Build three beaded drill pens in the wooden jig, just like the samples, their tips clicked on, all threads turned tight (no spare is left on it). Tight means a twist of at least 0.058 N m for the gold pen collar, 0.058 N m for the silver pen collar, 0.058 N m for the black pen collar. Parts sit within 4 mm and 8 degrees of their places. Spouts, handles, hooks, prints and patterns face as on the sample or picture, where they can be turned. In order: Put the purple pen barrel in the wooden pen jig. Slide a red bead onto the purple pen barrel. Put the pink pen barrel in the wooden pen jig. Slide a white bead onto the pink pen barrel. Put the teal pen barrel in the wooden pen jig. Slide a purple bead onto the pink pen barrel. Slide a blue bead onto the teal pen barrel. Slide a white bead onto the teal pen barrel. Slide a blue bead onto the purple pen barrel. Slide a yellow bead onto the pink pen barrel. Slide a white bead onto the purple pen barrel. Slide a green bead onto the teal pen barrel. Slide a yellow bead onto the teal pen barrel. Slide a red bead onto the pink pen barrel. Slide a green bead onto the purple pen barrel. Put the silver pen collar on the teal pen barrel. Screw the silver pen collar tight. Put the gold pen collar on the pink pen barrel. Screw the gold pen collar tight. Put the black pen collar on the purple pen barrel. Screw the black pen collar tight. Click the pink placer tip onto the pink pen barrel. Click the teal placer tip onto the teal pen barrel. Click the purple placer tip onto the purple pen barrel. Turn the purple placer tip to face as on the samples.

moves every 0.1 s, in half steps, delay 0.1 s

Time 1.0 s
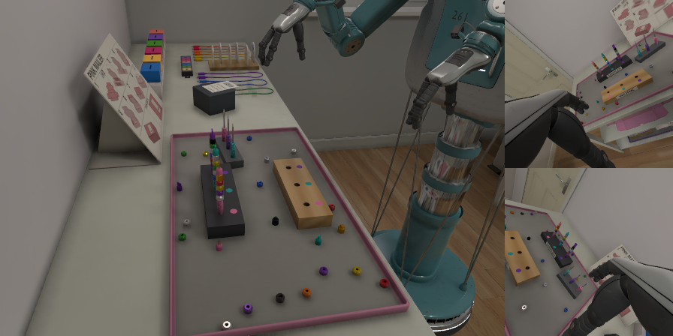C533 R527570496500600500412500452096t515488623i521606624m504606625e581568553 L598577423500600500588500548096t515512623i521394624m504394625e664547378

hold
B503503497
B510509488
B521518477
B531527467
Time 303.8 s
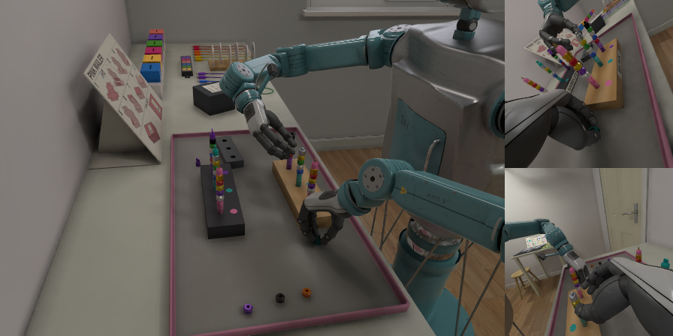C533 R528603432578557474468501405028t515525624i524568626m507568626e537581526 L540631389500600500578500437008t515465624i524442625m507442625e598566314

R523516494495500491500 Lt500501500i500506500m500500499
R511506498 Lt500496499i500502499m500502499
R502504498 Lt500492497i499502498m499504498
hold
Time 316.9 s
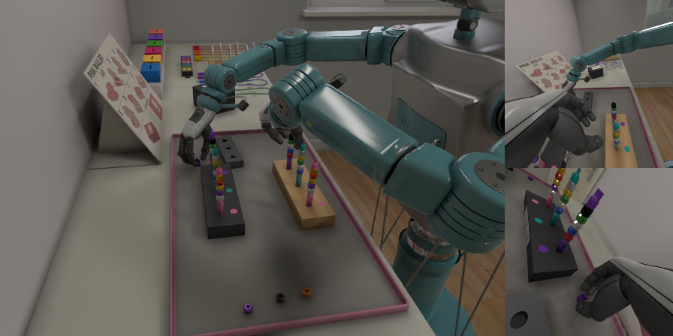C533 R470630463501600500431500427020t515530624i524565625m507566625e536571531 L524591419538586533566500425028t515474624i524432625m506432625e570565334

Rt500503499i500498500m500498500
Rt500498500i500499500
Rt500503500i500496500m500496500
Rt500502501i500496501m500496501
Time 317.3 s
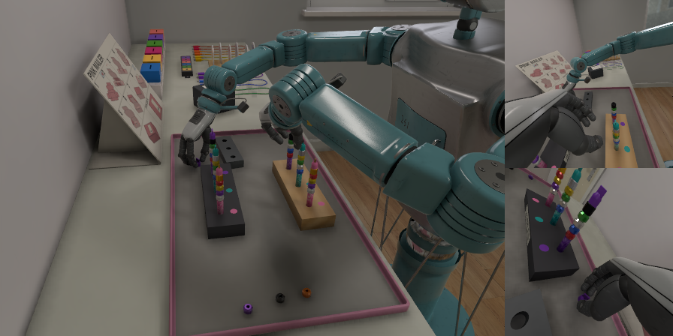C533 R470631463501600500431500427016t515532624i524563625m507563625e536572531 L524591419538586533566500425028t515474624i524432625m506432625e570565334

Ri500496500m500496500
Rt500503500i500494500m500495500
Rt500505500i500494500m500495500
Ri500494500m500495500
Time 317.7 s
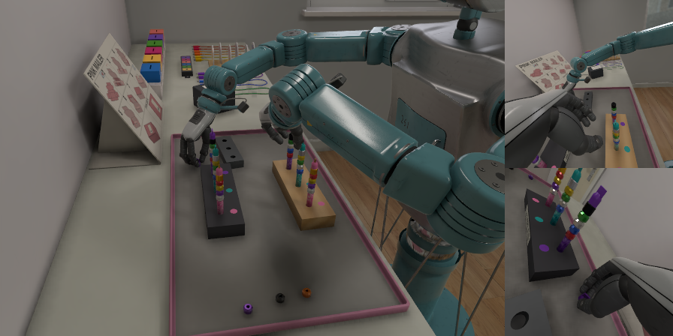C533 R470631463501600500431500427008t515535624i524557626m507558625e536572531 L524591419538586533566500425028t515474624i524432625m506432625e570565334

Rt500501500m500499500
Rt500505498i499497498m500498498
Rt501510496i499496498m499496497
Rt501512496
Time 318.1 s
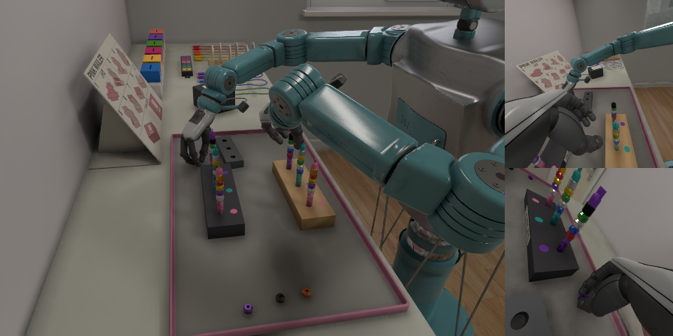C533 R470631463501600500431500427005t515536625i524554626m507557625e536572531 L524591419538586533566500425028t515474624i524432625m506432625e570565334

Rt501507498i499498499m500498499
Rt501505499i499497499
hold
Rm500497499
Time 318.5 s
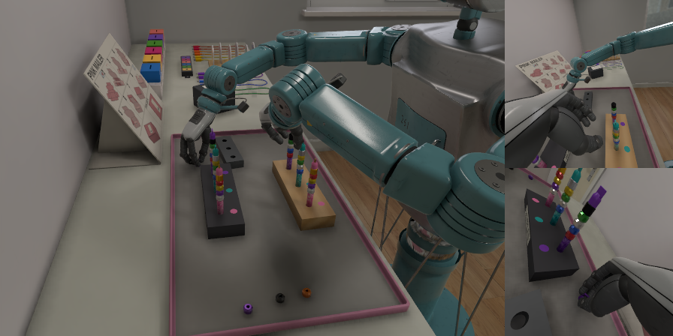C533 R470631463501600500431500427004t515537624i524555626m507557625e536572531 L524591419538586533566500425028t515474624i524432625m506432625e570565334

hold
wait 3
R500498500
R500496500
R500490500t501507498
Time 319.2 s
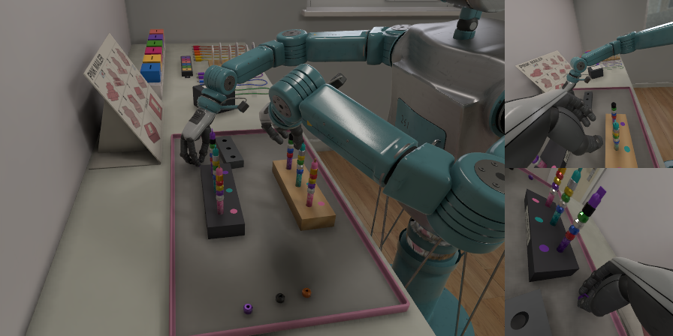C533 R470631463501600500431500427004t515537624i524555626m507557625e536572531 L524591419538586533566500425028t515474624i524432625m506432625e570565334

R500484500
R500480500
R502478500e499482504
R511472498500502500500
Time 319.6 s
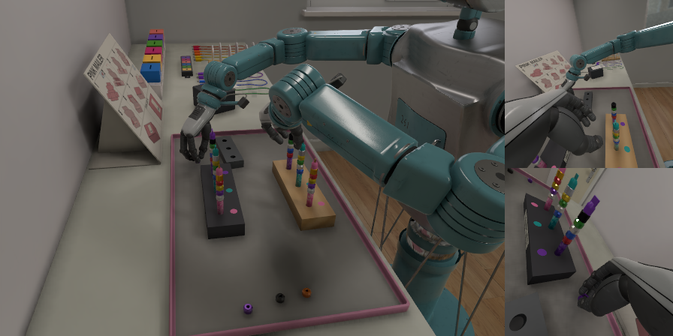C533 R470627463500600500431500427004t515537624i524555626m507557625e536570531 L524591419538586533566500425028t515474624i524432625m506432625e570565334

R523458496500508500500
R544448491500514500500
R564442485500518500500
R578444481500522500500i499496499
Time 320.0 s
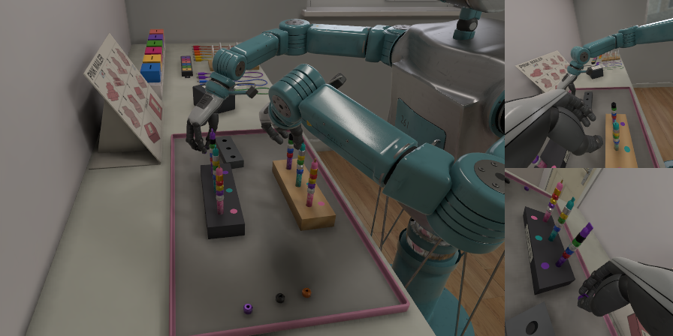C533 R479617461500600500425500434004t515537624i524555626m507557625e538563537 L524591419538586533566500425028t515474624i524432625m506432625e570566334

R587448481500524498500
R591452481500526498500e509466516
R593456480500526498500m500496499e504468503
R595458478500524498500e501468496
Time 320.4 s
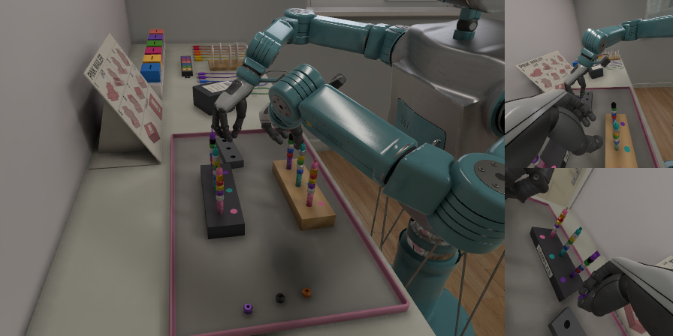C533 R497606457500600500414500448004t515537624i524554626m507557625e540556540 L524591419538586533566500425028t515474624i524432625m506432625e570566334

R596460476500524498500e495468483
R595462478500524498500e492466476
R593464478500524498500
R585468480500522498500
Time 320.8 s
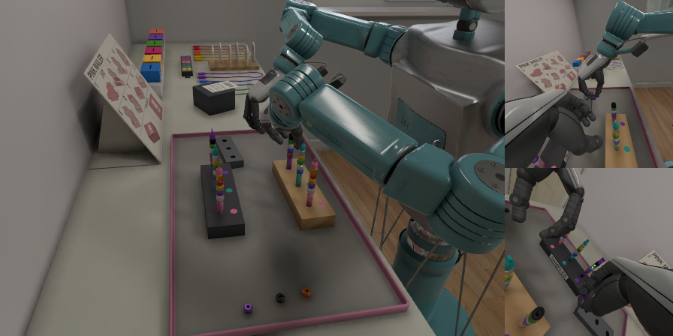C533 R515599453500600500408500462003t515537624i524554626m507556625e540551538 L524591419538586533566500425028t515474624i524432625m506432625e570566334

R574474482500518498500
R555482487500512500500
R536492492500506500500
R519500495500502498500
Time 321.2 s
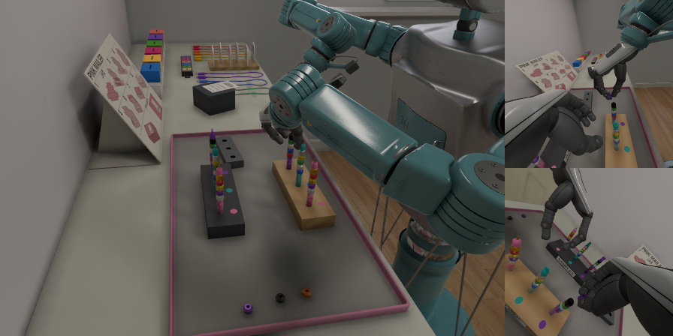C533 R528594450500600500404500472003t515537624i524554626m507556625e537546530 L524591419538586533566500425028t515474624i524432625m506432625e570566334

R509502497
R502500498
hold
hold
hold
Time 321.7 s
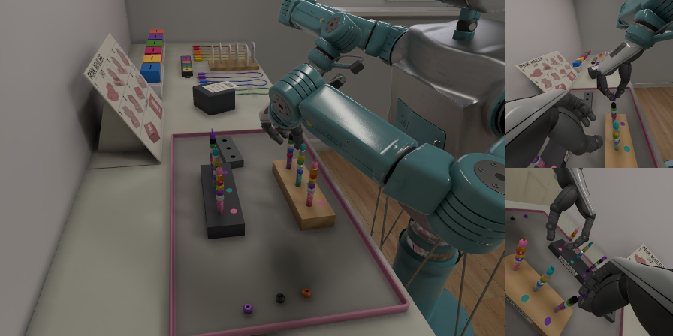C533 R530594450501600500404501473003t515537624i524554626m507556625e537545528 L524591419538586533566500425028t515474624i524432625m506432625e570566334

L499500508
L497500520500500498500e490492512
L493500539506502491500e477498526
L490502555513504484500e468512541
L486508571518504477500e462526554
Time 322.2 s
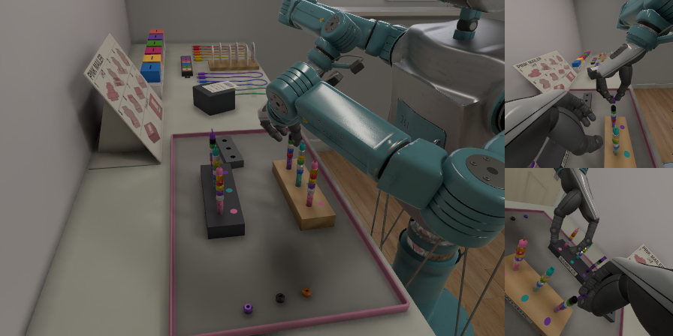C533 R530594450501600500404501473003t515537624i524554626m507556625e537545528 L524591425542584535565499424028t515474624i524432625m506432625e566566339

L485510577521504475500
L488522567518504477500
L493532550518504481500
L504546533518504481500
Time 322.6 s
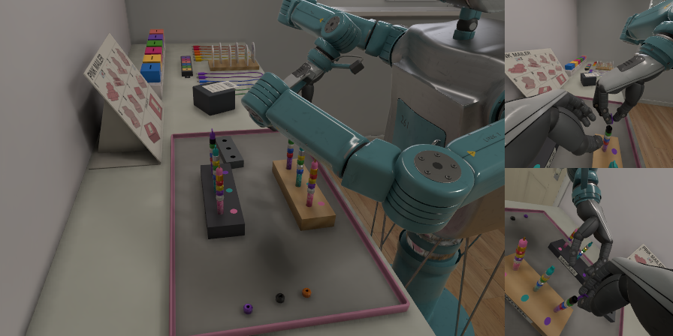C533 R530594450501600500404501473003t515537624i524554626m507556625e537545528 L522594439556570544562499422028t515474624i524432625m506432625e560574351

L516556523518504479500
L528556523518504479500
L534546524516504480500
L531528522510502488500
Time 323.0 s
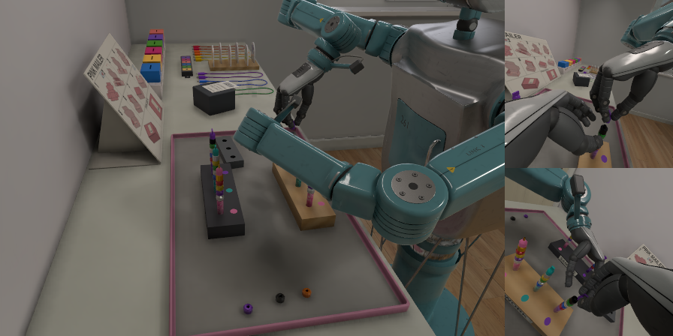C533 R530594450501600500404501473003t515537624i524554626m507556625e537545528 L525603444566557549560500420028t515474624i524432625m506432625e561583354

L520516516505500495500
L509508508e500500498
hold
L500500498
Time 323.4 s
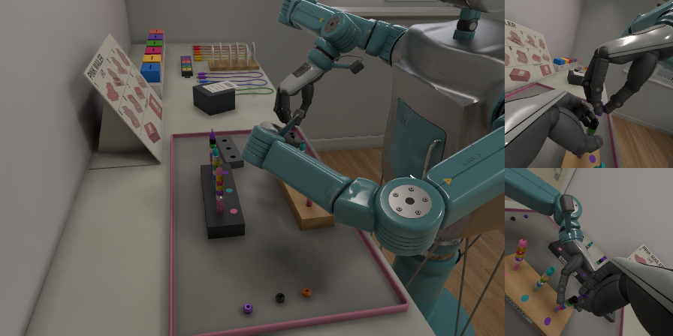C533 R530594450501600500404501473003t515537624i524554626m507556625e537545528 L530607448570550551559500420028t515474624i524432625m506432625e562588354

Lt500497500i500502500m500503500
Lt500495500i500504500m500505500
Li500505500m500505500
Lt500496500i500505500m500505500
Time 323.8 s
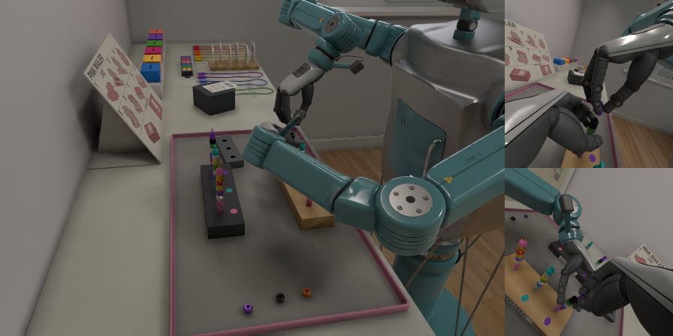C533 R530594450501600500404501473003t515537624i524554626m507556625e537545528 L530607448569550551559500420021t515471624i524434625m506435626e562588354

Lt500496500i500505500m500506500
Lt500496500i500505500m500506500
Lt500498500i500505500m500501500
Lt500498499i500500499m500502499
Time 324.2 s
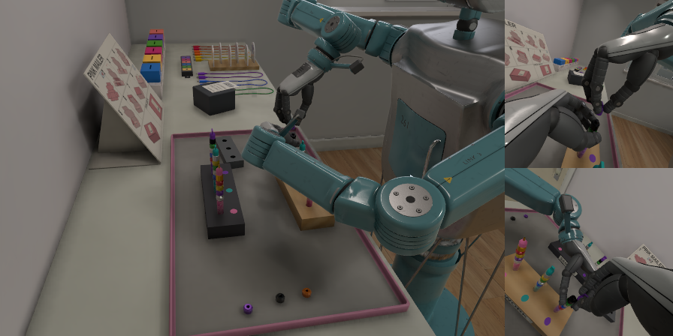C533 R530594450501600500404501473003t515537624i524554626m507556625e537545528 L530607448569550551559500420013t515468625i524441625m506440626e562588354

Lt500493498i500501499m500504498
Lt501488496i499503498m500507496
Lt501486496i499505499m500508496
Li499504499m499509496
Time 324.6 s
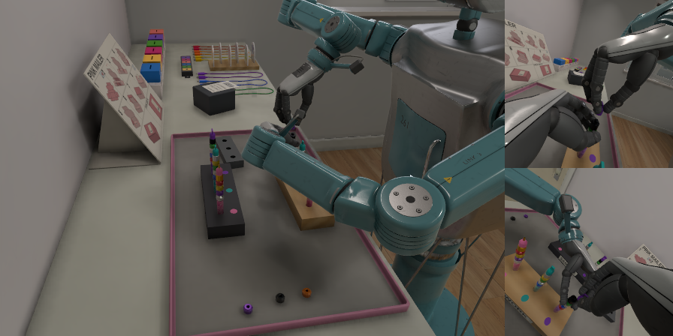C533 R530594450501600500404501473003t515537624i524554626m507556625e537545528 L530607448569550551559500420010t515466624i523442624m507440626e562588354

hold
hold
L500500500
hold
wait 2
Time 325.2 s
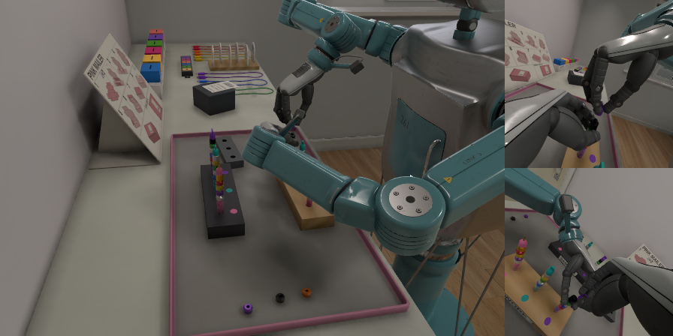C533 R530594450501600500404501473003t515537624i524554626m507556625e537545528 L530607448569550551559500420009t515465624i523443624m506440625e562588354

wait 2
R501502492500510500500i500497499 Lt502483494i499506498m500511496
R502506486500518500500 Lt502482493i499507497m499512495
R502510488502516500500 Lt502481493
R501512496m499496498 Li499507497
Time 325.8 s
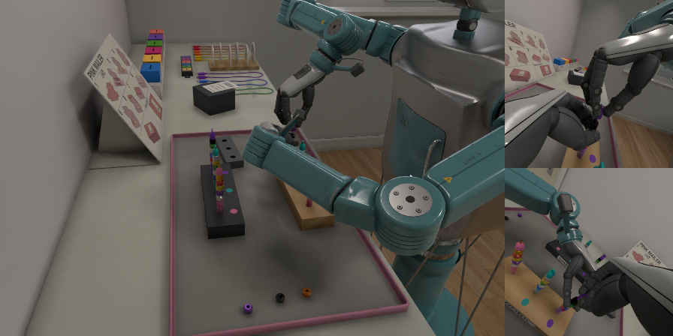C533 R530595448501600500402501481003t515537624i524554626m507556625e536545525 L530607448569550551559500420008t515465624i523443624m506440626e562588354

R502514500
R502516502
R502518500
R500520502
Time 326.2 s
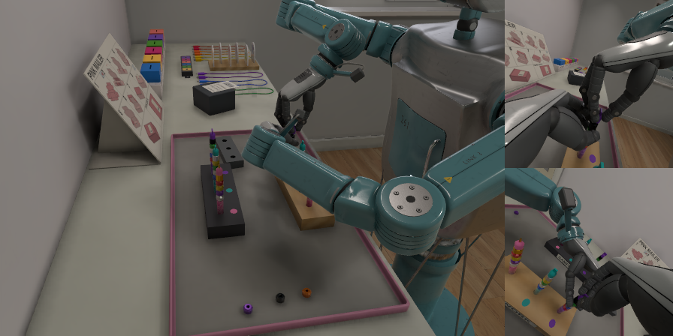C533 R531597448500600500402500482004t515536625i524554625m506556625e535546523 L530607448569550551559500420008t514465624i523444624m505440626e562588354

Rt501509497i499498499m500497499
R502518502
Rt501512496i499497499m500495498
hold
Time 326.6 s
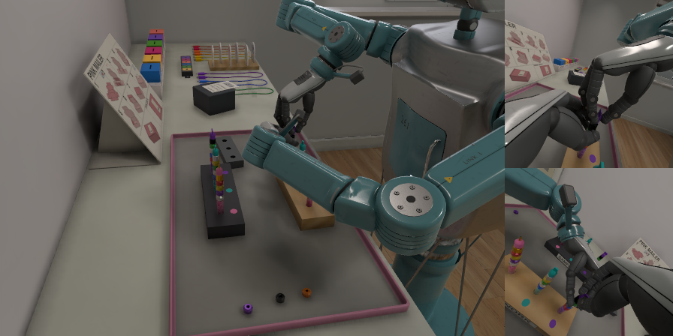C533 R531598448500600500402500482004t516536624i524554625m506557625e535546523 L530607448569550551559500420008t514465624i523444624m505440626e562588354

Rt501513496i499496499m500494498
Rt501514495i498495498
hold
Rt501516495i498494498m500492497
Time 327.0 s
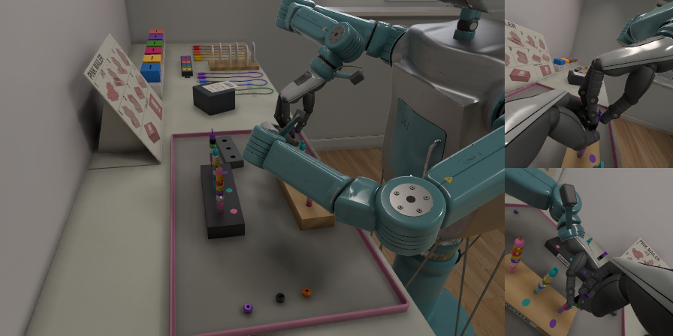C533 R531598448500600500402500482003t515537624i524554625m506557625e535546523 L530607448569550551559500420008t514465624i523444624m505440626e562588354

hold
Rt502517494i498492497m499491496
R500514500
R502518500t502519493m499490495
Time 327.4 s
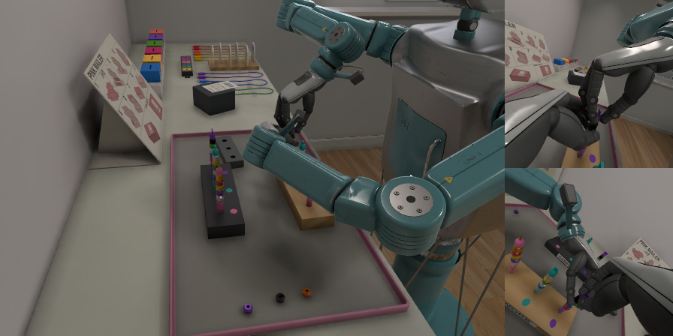C533 R531598448500600500402500482003t515537624i524554625m506556625e535546523 L530607448569550551559500420008t514465624i523444624m505440626e562588354

R502518500e498504502
R502520502500498498500t502521492i498491497m500490496e500506502
R502522502i498490496e500506502
R502524502
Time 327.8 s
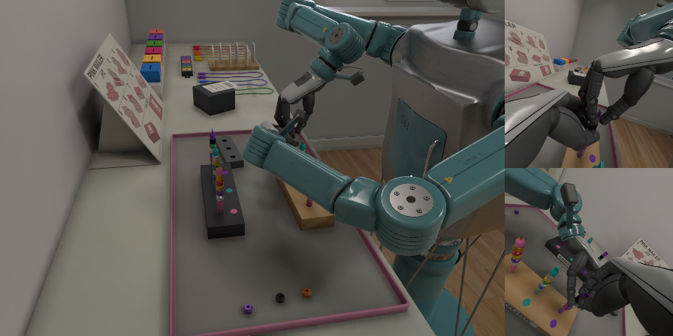C533 R531599448499600499402499482002t515538624i524553625m506556624e535546523 L530607448569550551559500420008t514465624i523444624m505440626e562588354

hold
R500524502
Lt504482493m500513494
R502518502
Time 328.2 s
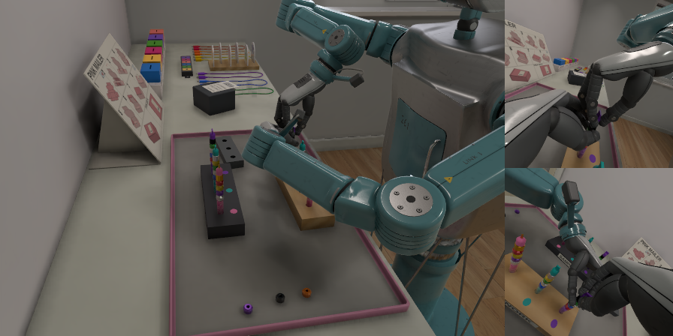C533 R531600448499600499402499482001t515538624i525552625m506555624e535546523 L530607448569550551559500420008t514465624i523444624m505440626e562588354

hold
hold
R502506502t502519493i497492497m500492497 Lt502486495i499505498m500510496
R502498502t502517494i497493498m500493498 L498500502t501495499i500502500m500503499
R497496504500504498500t501515494i497494497m500493497 Lt500501500i500499500m500499500
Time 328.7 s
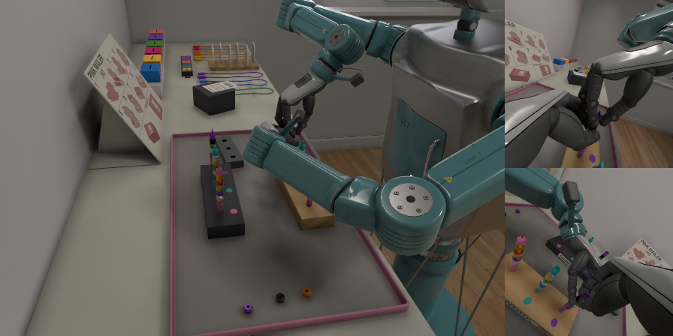C533 R531599448500600500402500482002t515538624i525553626m506556625e535546523 L530607448570550551559500420009t515465624i523443624m507440625e562588354

R495498503500506500500t501513495 L498500502t500501500i500499500
Rt501513496i498493497m500493497 L500500502t500501500i500498500m499498500
R500500500500502500500t501512496 L500500502t500502500i500498500m499498500
R500500500 Lt500506500i500494500m500494500
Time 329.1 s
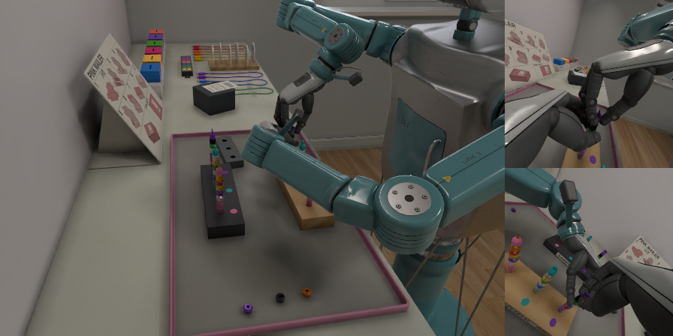C533 R530599448500600500401500485003t515538624i524554625m506556625e535546523 L530607448570550551559500420013t515467624i523441624m506438626e562587354

Ri498494498 Lt500509500i500490501m500491500
Lt500508500
Rt501511496 Li500494500
Li500497500m500499500
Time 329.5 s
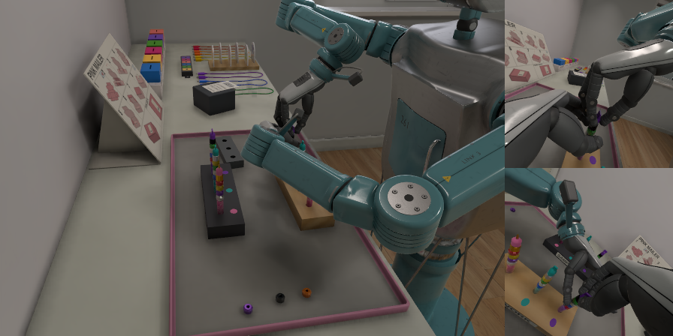C533 R530599448501600500401501485003t515538624i524554626m506556625e535546523 L529607448569550551559500420031t515476624i523431625m506429626e562587355

Rt500506499i499497499m500496499
Rt500501500i501500500m500499500
Rt500499500i500501500m500501500 L496498497t500499500m500501499
R500502500i500502500m500502500 L489494492t501495500i500501500m500503499
R500504500t500501500i499500500m500500499 L476480484498500502500t500498500
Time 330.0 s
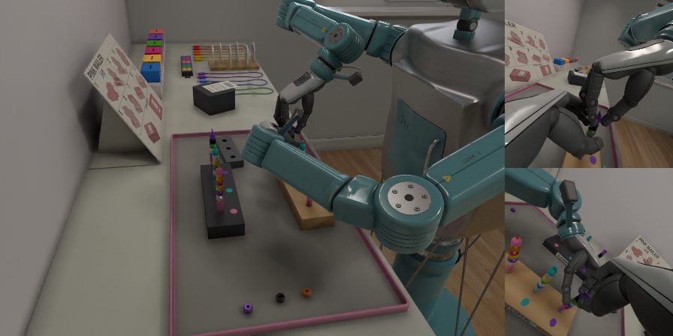C533 R530599448500600500401500485006t515536625i525555626m506558626e535546523 L529606448569550551559500420032t515476624i523429625m506430625e562587355

Rt500500499i499501500m500500499 L464466475493498507500t500499500m500501500
R500504500t500494500i499508500m500506500 L464450471485494514500t500495499i500503500m500502500
Rt500488499i500515499m500512500 L475440471483492517500t500501500i500499500m500499500
R502502502t500491500i500515498m500513500 L490438462483492517500t500497500i500503499m500501500
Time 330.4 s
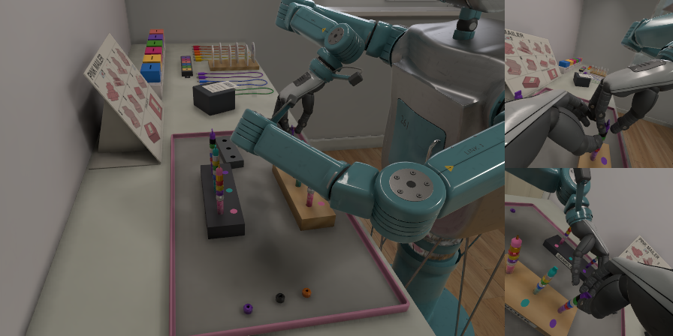C533 R530599448500600500401500484012t515533624i524560626m506560624e535546523 L522600443565558549562498421027t515472624i523427626m506432625e560581354

R499498504i500506499m500513501 L508450443480494519500t500502500i501503499m500499500
R497492504i500500501m500511502 L520466422478492521500t500497500i501508499m500502500e535448425
R496484501m500502501 L527486405475490524500t501493499i501508499m500503499e551454416
R494472509500492498500m500496500 L526496395475490526500t501490498i500507499m500505499e561462417
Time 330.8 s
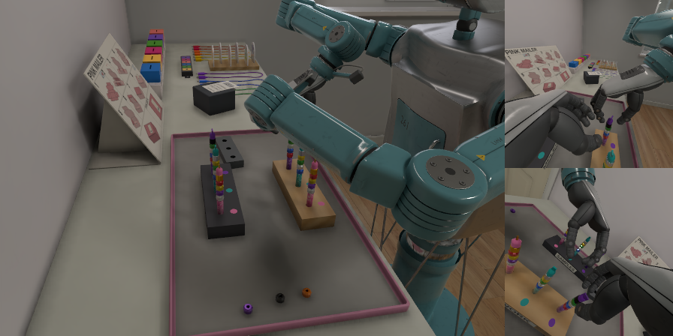C533 R530597449500600500401500485031t515526624i524569625m506574625e535545523 L523591430552574543567495426026t515471624i523429625m506432625e563570344

R488460524500478500500i500499500m500495500 L527498393473490526500t500505501i500502501m500499501
R481460541500468500500 L526500395471490525500
R474470554500464500500 L526498397471490525500i500499500
R471486562500462500500m500499500 L526498397473490526500
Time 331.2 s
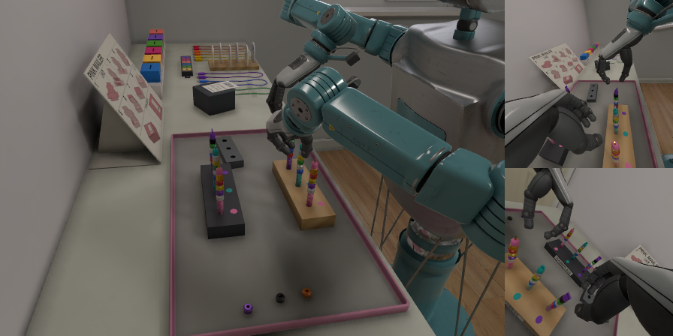C533 R527590455500600500405500468028t515525624i524568626m506569625e539544533 L528592407533589530574495433025t515473624i523432626m506433625e577563327

R470498566500462500500 L526500397473490526500t500501500
R470502566500462500500 L524500397471490525500e583482456
R470508566500462500500 L524500399471490525500e586482462
R468510566500460500500 L525500405476490522500e582494470
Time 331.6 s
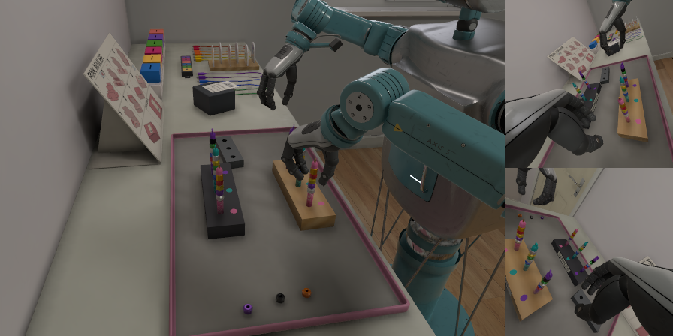C533 R520589470500600500419500441028t515525624i524568626m506568625e553552556 L533592382510599511580498440027t515474624i523432625m506432625e599559314

R468510566500460500500 L523502417478490519500e575498477
R469510564500462500500 L515504436483494513500e555502485
R471510562500464500500 L510502457
R477510553500470500500 L504500476
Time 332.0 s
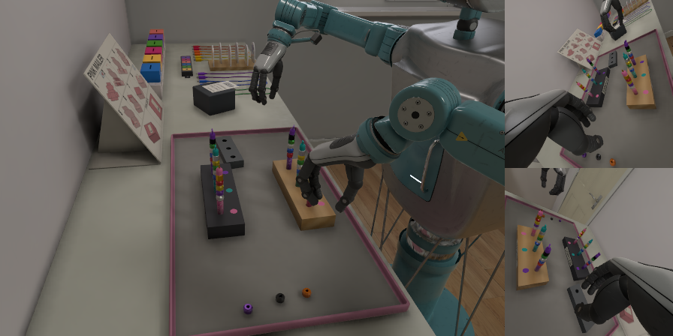C533 R514591483501600499438500421028t515525624i524568626m506568625e563557565 L536592367500600500583500444027t515474624i523432625m506432625e612559310

R483506538502482500500
R490504521502492500500 L500500498
hold
hold
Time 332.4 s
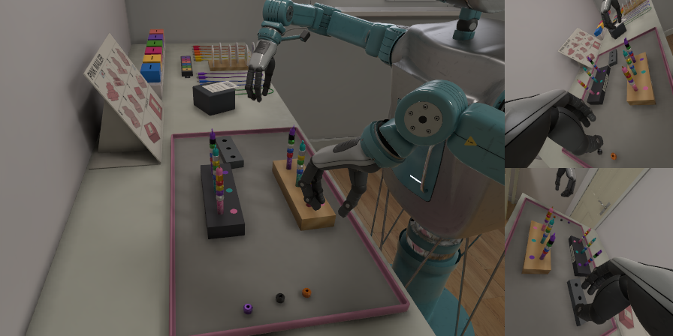C533 R512592489501600500445500416028t515525624i524568626m506568625e565558566 L537592366500600500583500444027t515474624i523432625m506432625e613559310

R500500500
hold
Rt500501500i500499500m500499500
R501494494t500503499i499497499m500498499
R507486485t500501500i500499500m500499500
R516482466t500502500i500498500m500499500
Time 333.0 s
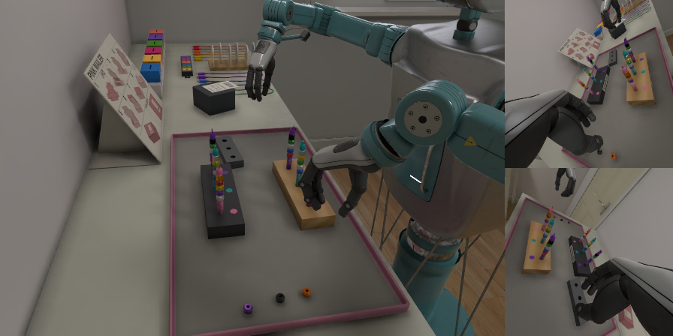C533 R512591487501600500445500416024t515527624i524566625m506567625e564557566 L537592366500600500583500444027t515474624i523432625m506432625e612559310

R525482448t500506499i500497499m500497499e477480482
R533484429t500500501i500501500m500501500
R536488421t500498501m500501501
R533494429i500502501m500502501
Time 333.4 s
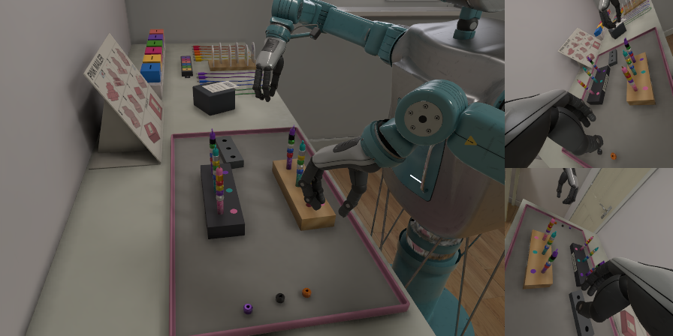C533 R518588476501600500445501416022t515529624i524566625m506566625e559554562 L537592366500600500583500444027t515474624i523432625m506432625e612559310

R526496444500504500500
R519498459500518500500
R516500466500530500500 L500500500
R513500472500538500500
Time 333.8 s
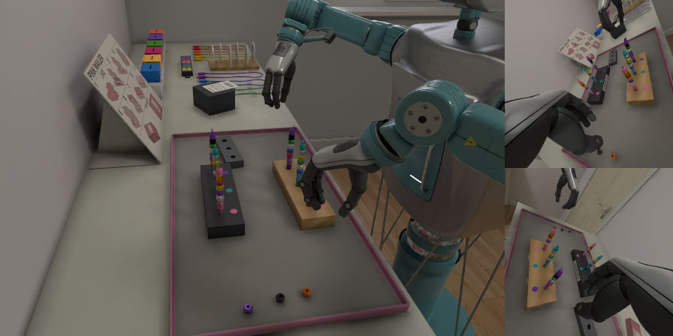C533 R523587465501600501438501421025t515527625i524567626m506567625e552551555 L537592366500600500583500444027t515474624i523432625m506432625e612559310

R513502472500538500500
R513502472500538500500e474474461
R513504472500538500500
R513506472500538500500
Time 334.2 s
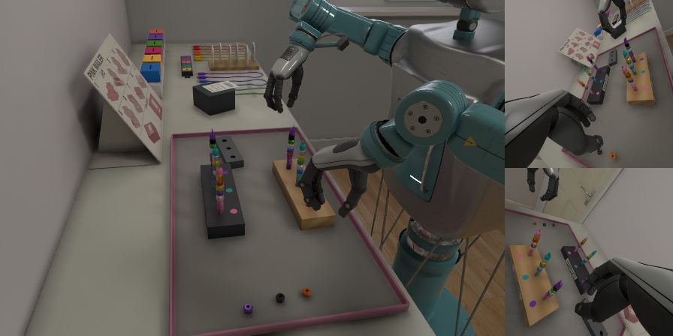C533 R526588458501600501417501444025t515527625i524567626m506567625e545546545 L537592366500600500583500444027t515474624i523432625m506432625e612560310

R513508472498538500500
R513510474498538502500
R512512476500538502500
R512516478500540500500
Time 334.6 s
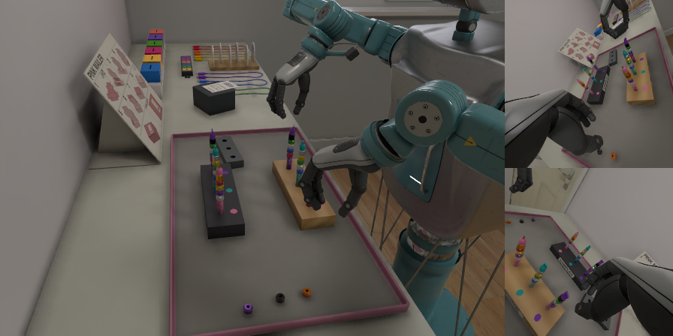C533 R528590453500600500406500465025t515527625i524567626m506567625e541543537 L537592366500600500583500444027t515474624i523432625m506432625e612560310

R510520479500540500500
R507524483500538500500
R506528487500536500500
R503526492500532500500e489498456
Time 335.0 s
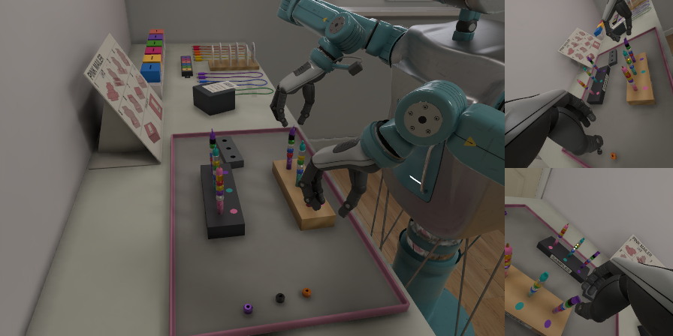C533 R530594449500600500400500493025t515527625i524567626m506567625e536541523 L537592366500600500583500444027t515474624i523432625m506432625e612560310

R503522496500526500500
R500512498500516500500
hold
R500500500
